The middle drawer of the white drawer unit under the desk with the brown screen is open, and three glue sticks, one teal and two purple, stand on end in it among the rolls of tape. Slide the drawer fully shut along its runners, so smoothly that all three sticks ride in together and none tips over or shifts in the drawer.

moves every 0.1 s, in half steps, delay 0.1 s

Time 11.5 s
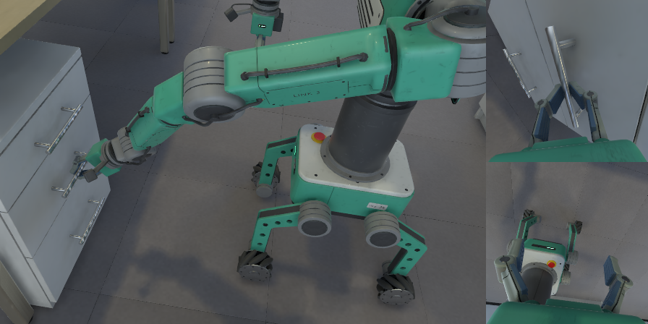C545 R522631478500600500512500599116e523517538 L413690420424564509436424507009e498589384

L496490502
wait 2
L496490502500500502525
L498492502
hold
L500494502
L502492502
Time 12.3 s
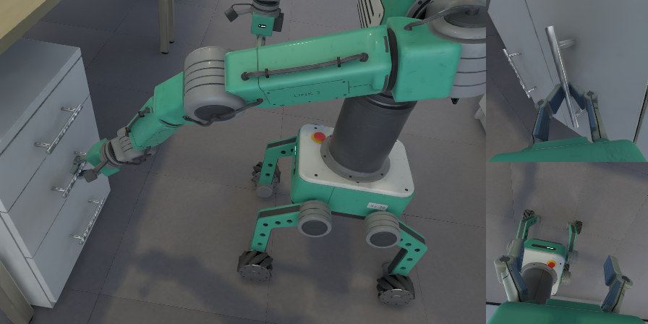C545 R522631478500600500512500599116e523517538 L413690420424564509436423507010e498590384

L508496501
L518492498
L526482497
L542468494
L557458492500500500526
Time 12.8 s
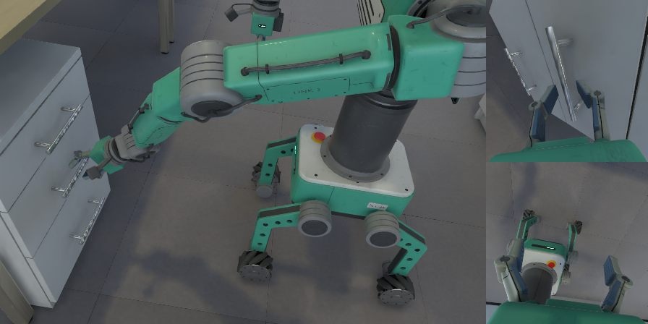C545 R522631478500600500512500599116e523517538 L416687420423564509437423507034e497586382

L578448492
L592444491500500500540
L593450488500500500540
L583464489500500500540
L563478491498500500523
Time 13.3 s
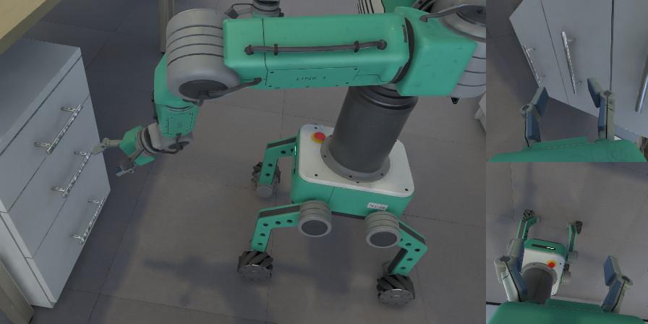C545 R522631478500600500512500599116e523517538 L437675418423564509437423507074e494569371

L544488494
L522494498
hold
hold
L502498500
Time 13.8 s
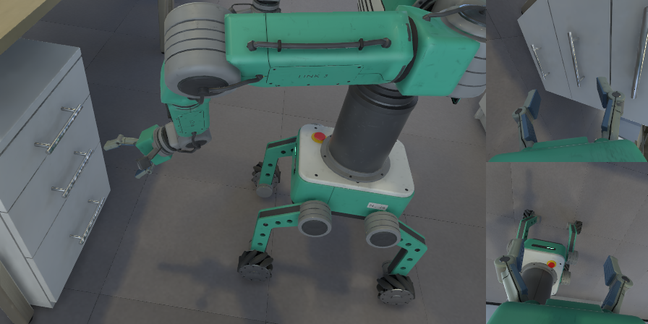C545 R522631478500600500512500599116e523517538 L444673417423564509437423508090e494566368

hold
hold
hold
hold
hold
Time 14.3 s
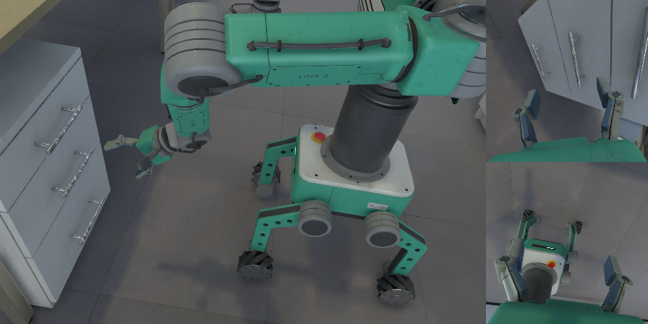C545 R522631478500600500512500599116e523517538 L444673417423564509437423508090e494566368

hold
hold
hold
hold
hold
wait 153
done
